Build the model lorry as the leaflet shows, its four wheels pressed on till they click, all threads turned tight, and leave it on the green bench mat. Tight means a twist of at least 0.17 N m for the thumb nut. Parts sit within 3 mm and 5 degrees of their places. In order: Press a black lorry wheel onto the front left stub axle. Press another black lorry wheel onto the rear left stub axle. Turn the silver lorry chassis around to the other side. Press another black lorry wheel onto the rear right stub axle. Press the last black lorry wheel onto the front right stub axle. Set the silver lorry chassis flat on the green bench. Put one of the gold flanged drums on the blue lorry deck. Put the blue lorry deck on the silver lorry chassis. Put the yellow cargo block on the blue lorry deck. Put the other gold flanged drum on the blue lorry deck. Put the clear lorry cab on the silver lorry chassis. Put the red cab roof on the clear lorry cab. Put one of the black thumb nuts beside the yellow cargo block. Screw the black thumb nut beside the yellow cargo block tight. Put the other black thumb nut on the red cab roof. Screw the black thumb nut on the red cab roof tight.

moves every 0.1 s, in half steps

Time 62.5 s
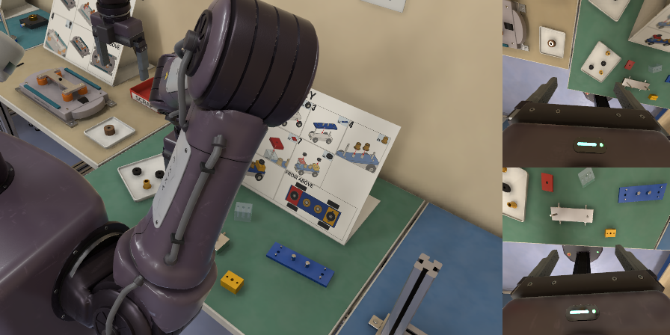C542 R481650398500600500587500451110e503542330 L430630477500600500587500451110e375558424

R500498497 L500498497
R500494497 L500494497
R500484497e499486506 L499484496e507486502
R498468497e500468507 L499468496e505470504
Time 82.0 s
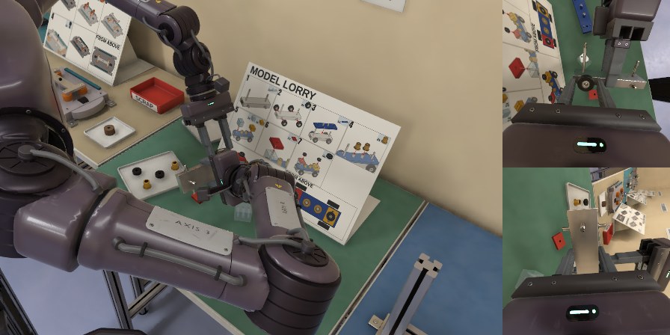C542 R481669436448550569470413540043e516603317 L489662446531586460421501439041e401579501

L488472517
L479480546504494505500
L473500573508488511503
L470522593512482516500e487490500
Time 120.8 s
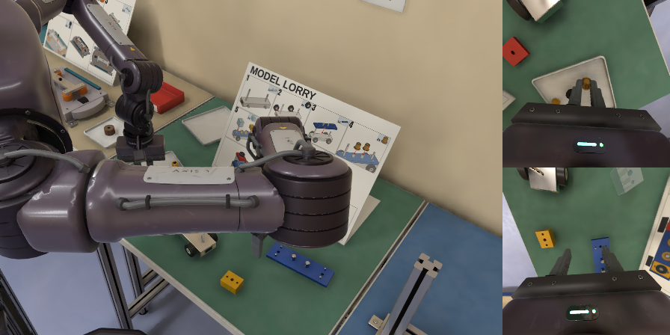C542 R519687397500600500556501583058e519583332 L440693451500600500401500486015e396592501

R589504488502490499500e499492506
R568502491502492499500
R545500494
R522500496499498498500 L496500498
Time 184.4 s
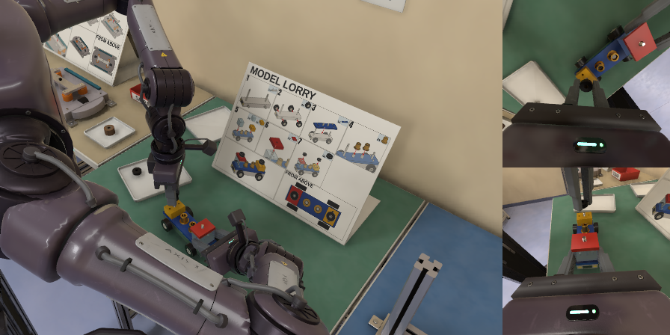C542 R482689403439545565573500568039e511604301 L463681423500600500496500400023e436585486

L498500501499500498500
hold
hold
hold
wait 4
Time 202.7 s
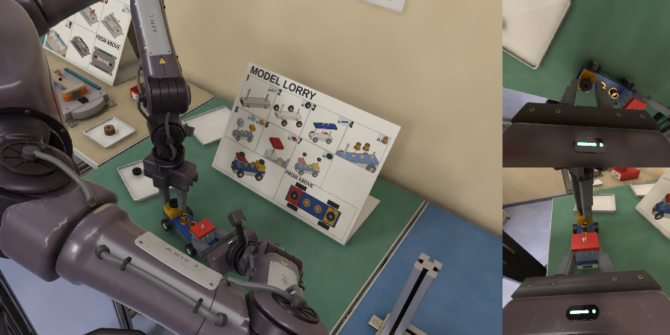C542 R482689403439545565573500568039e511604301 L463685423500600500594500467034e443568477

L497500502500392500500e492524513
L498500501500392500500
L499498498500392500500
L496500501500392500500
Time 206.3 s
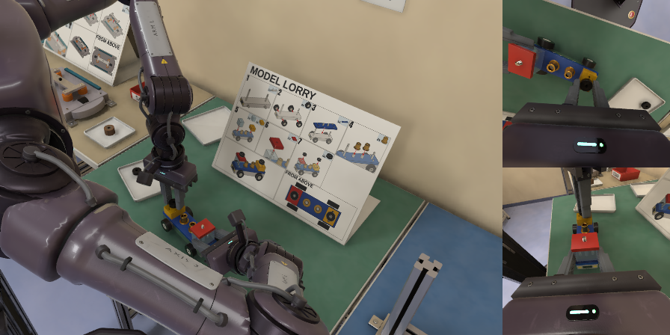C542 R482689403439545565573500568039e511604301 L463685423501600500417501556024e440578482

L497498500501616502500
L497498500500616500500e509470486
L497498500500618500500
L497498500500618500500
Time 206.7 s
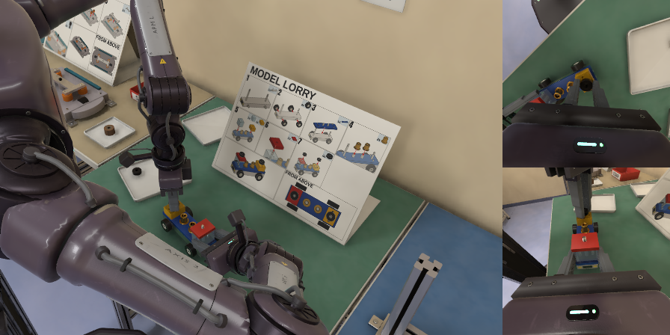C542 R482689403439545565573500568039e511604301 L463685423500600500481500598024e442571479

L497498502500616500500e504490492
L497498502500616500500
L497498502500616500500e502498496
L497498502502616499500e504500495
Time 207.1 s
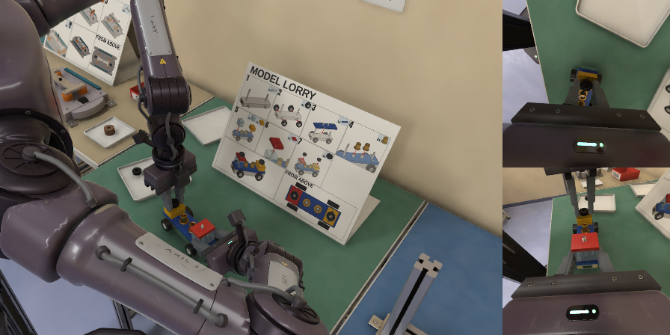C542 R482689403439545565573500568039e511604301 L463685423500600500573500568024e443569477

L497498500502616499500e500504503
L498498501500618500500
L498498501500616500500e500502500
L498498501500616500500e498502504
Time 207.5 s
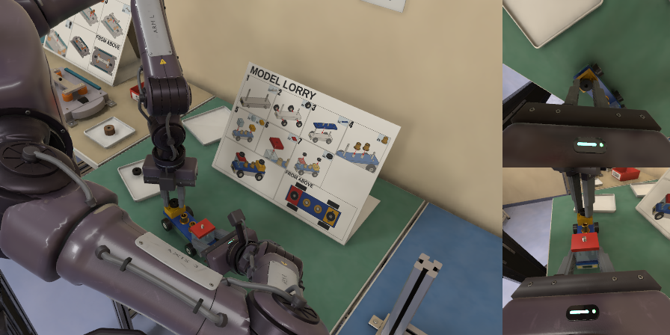C542 R482689403439545565573500568039e511604301 L463685423500600500599500485024e443569477

L497498500500616500500
L497498500500612500510
L497498500499590498500
L497498500499562498500
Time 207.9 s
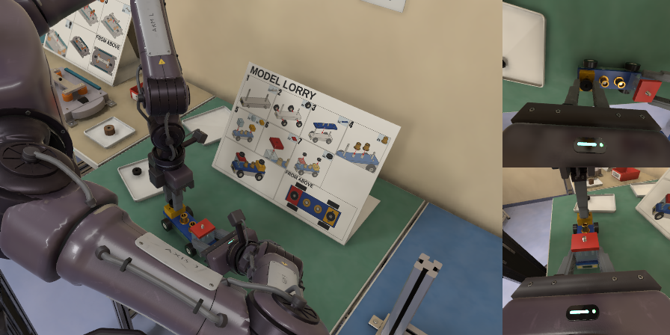C542 R482689403439545565573500568039e511604301 L463685423500600500562500422028e444565475

L497498500500532500500
hold
hold
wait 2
L498498501500450500500
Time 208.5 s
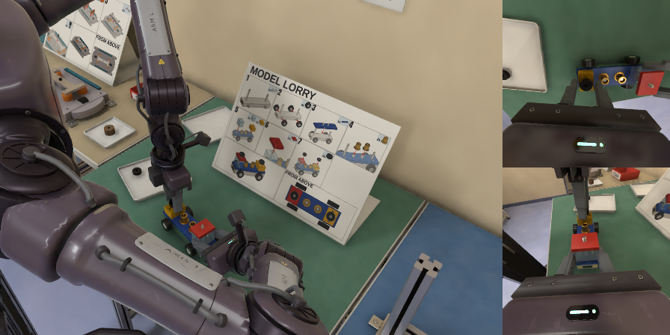C542 R482689403439545565573500568039e511604301 L463685423500600500555500417034e445564474

L498498501500400500500
L497500500500384500500e492528519
L497500500502384499500
L497500500502384499500
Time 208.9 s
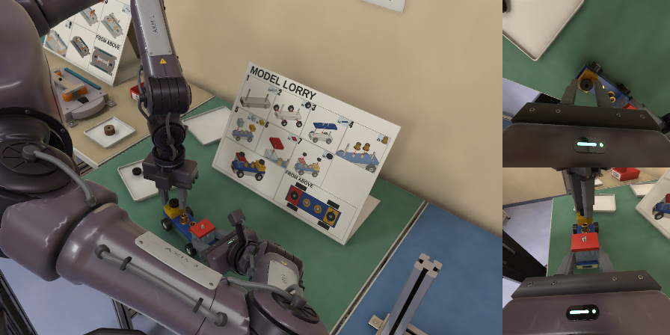C542 R482689403439545565573500568039e511604301 L463685423500600500599500484034e443570478

L498500501500384500500
L498498501500384500500
L497498500502384499500e489524516
L497500500502384499500
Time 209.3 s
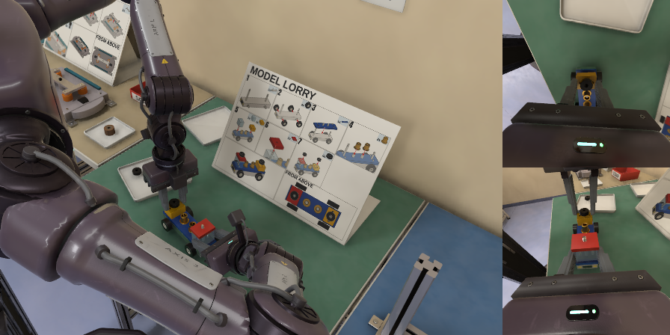C542 R482689403439545565573500568039e511604301 L463685424500600500574500567034e440577482

L497500500500384500500
L497500500499384498500e490524510
L497500500502384499500
L497498500500384500500
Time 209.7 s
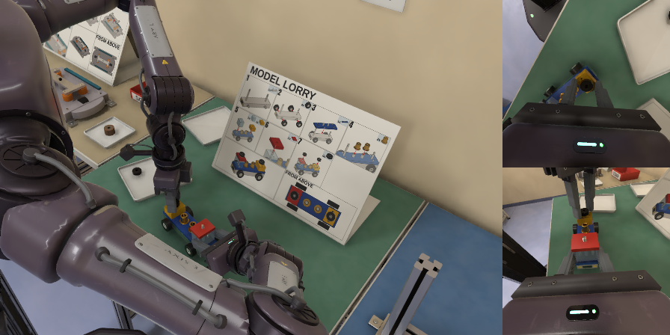C542 R482689403439545565573500568039e511604301 L463685423500600500494500600034e438583484

L498498501500384500500
L496500501500384500500e492520506
L497500500502384499500
L499500498502384499500e500510500
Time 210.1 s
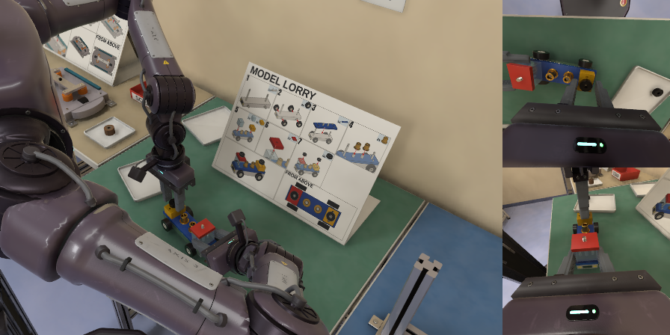C542 R482689403439545565573500568039e511604301 L463685424500600500425500567034e436588485

L497500500500384500500e500498503
L498498501500384500500
L498498501500384500500e502496499
L497500500500384500500e505490496
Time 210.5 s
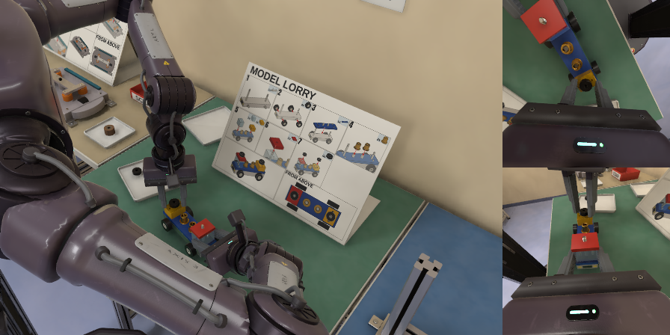C542 R482689403439545565573500568039e511604301 L463685423500600500404500472034e436588486

L497498500500384500500
L497498500500384500500e500500500
L497500502500388500484e502494499
L497500500500412500500
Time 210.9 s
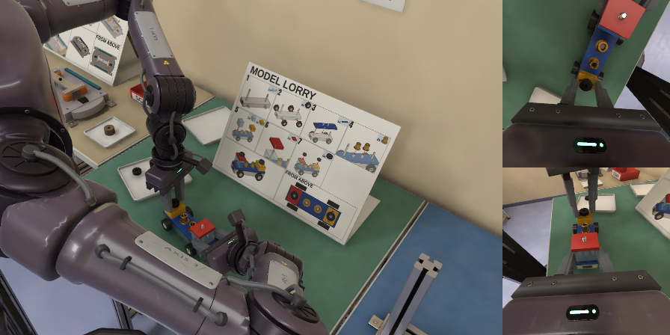C542 R482689403439545565573500568039e511604301 L463685424500600500460500408034e436588485

L497498500500440500500
L498498501500468500500
L498498501500498500500
L498498501500548500500
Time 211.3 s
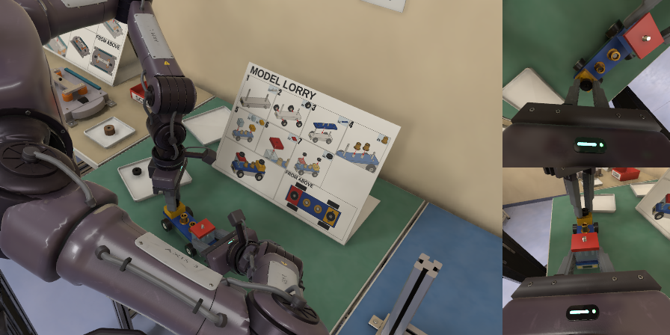C542 R482689403439545565573500568039e511604301 L463685424500600500486500401024e436589486

L497498500500594500492e510478493
L497498500500614500500
L499498498500616500500
L499498498500616500500e511476492
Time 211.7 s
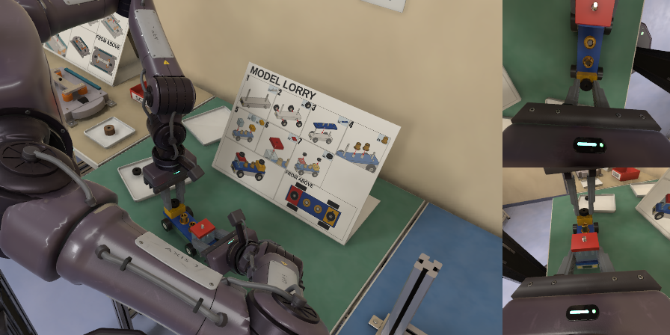C542 R482689403439545565573500568039e511604301 L463685424500600500419500441024e437585485

L497498500500618500500
L497498500500618500500e510474490
L496498498500616500500
L496498498500616500500e508472491
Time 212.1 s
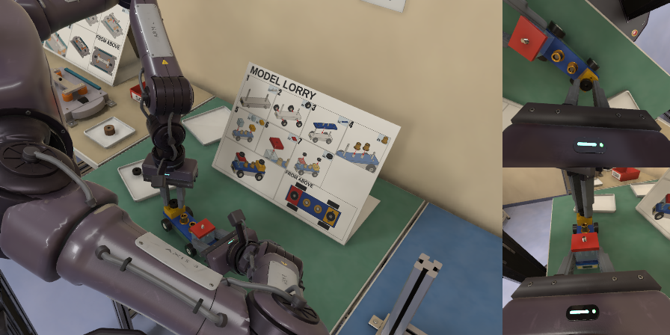C542 R482689403439545565573500568039e511604301 L463685423500600500404500527024e440579483

L497498500500616500500
L498498501500616500500e511470484
L498498501500616500500
L498498501500616500500
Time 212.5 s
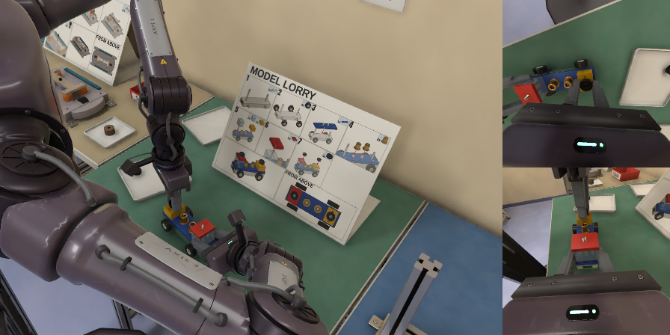C542 R482689403439545565573500568039e511604301 L463685423501600500461500592024e442573480

L497498500500616500500
L496498501500616500500e504488492
L496498501501616502500
L496498501500616500500e502498496
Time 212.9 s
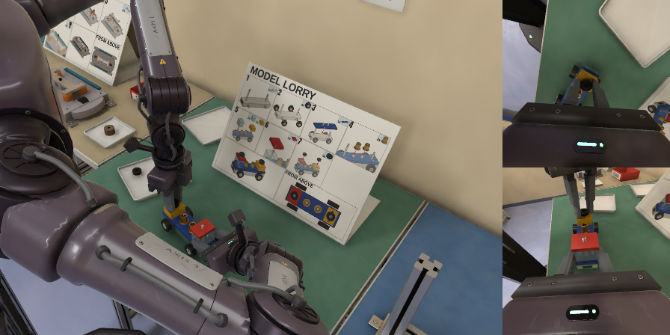C542 R482689403439545565573500568039e511604301 L463686423500600500547500588024e443569477

L497498500500618500500e500500500
L497498500500618500500e500504500
L497498500500618500500e500498500
L497498500500618500500e498502504
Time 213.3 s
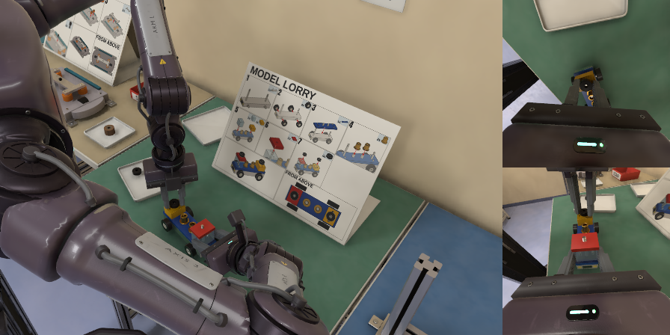C542 R482689403439545565573500568039e511604301 L463685424500600500598500519024e443569477

L496498498498618501500
L496498498498620501500
L496498501500614500500
L496498501500586500500
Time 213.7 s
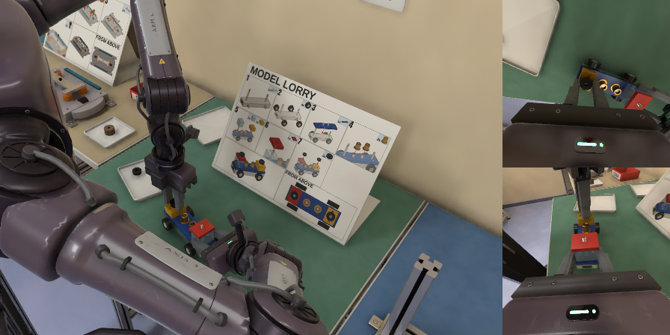C542 R482689403439545565573500568039e511604301 L463685423500600500577500436024e444565475

L497498500500554500500
L498498501500532500500
L500498500500518500500
hold
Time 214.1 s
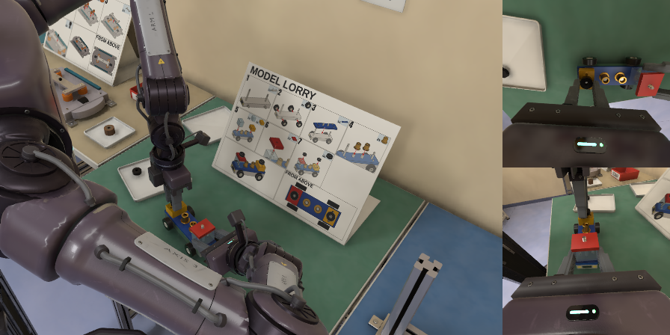C542 R482689403439545566573500568039e511604301 L463685424500600500556500417024e445564474

L499498498502504499500
hold
hold
L498498501500500500510
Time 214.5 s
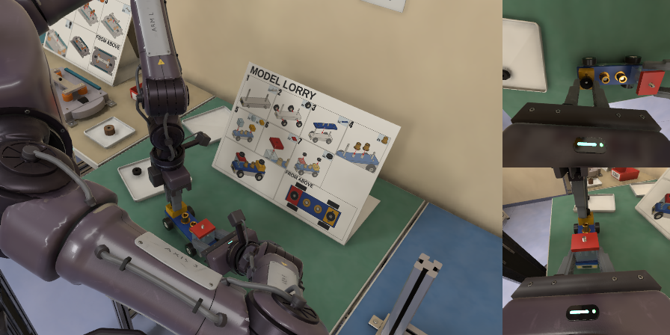C542 R482689403439545566573500568039e511604301 L463685423500600500555500417024e445563473

hold
hold
hold
L497500500
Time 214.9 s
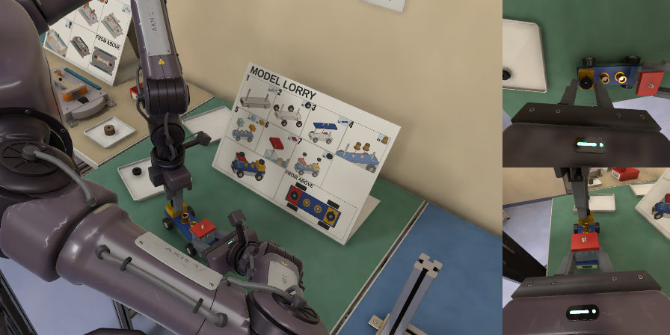C542 R482689403439545565573500568039e511604301 L463685423500600500555500417034e445563473

hold
hold
hold
L496500501499450498500
L496500501499402498500
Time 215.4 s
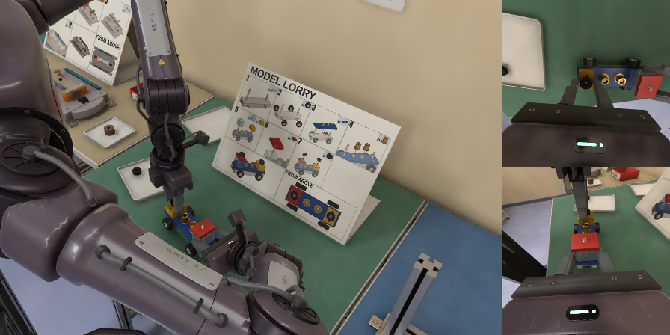C542 R482689403439545566573500568039e511604301 L463685423500600500568500426034e445565474

L497498502500388500500
L498498501500390500484
L497500500500412500500
L498500501500440500500
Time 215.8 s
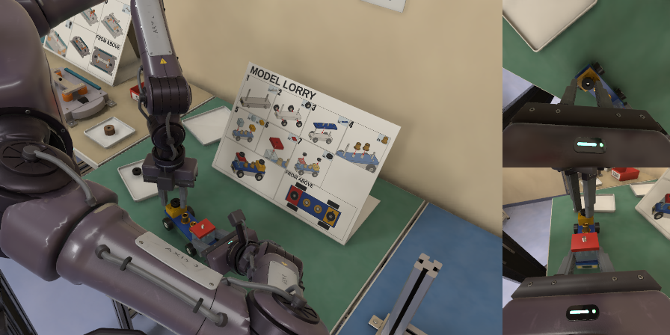C542 R482689403439545565573500568039e511604301 L463685423500600500600500496031e442571479

L498498501500468500500
L496498501500496500500
L497498500500532500500
L497498500500564500492
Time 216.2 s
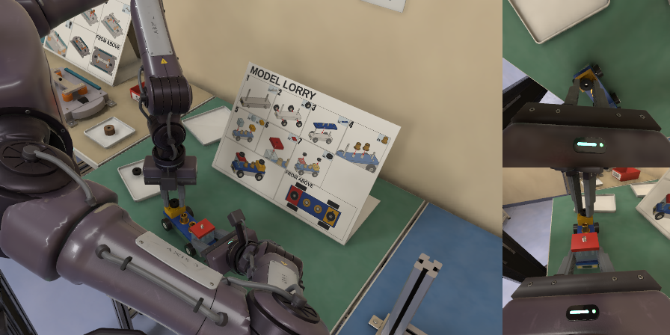C542 R482689403439545565573500568039e511604301 L463685423500600500600500499024e442572479

L497498500500576500500
L496498498500580500500
L496500501500580500500e508476484
L496498501500576500500
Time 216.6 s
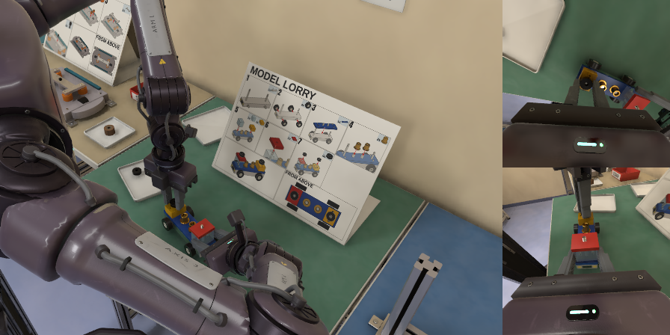C542 R482689403439545565573500568039e511604301 L463685423500600500583500444024e444567476

L497498500500562500500
L497500500500548500500
L498498501500532500500
L500498500500518500500
